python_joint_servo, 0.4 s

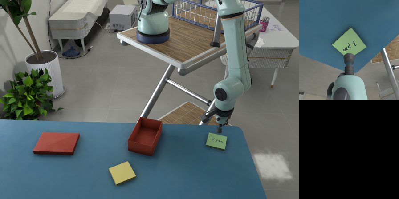R joints -81 63 1 96 -3 21 85, 409 485 66, 0 0 -100, 0 -100 0, 40. Camera 1114 842 778, -54 -59 -60, -74 68 0
arm.servo_j([-1.407, 1.100, 0.026, 1.671, -0.061, 0.371, 1.475])
arm.gripper.move(0.040)

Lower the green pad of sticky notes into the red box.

arm.servo_j([-1.409, 1.171, 0.024, 1.631, -0.061, 0.342, 1.475])
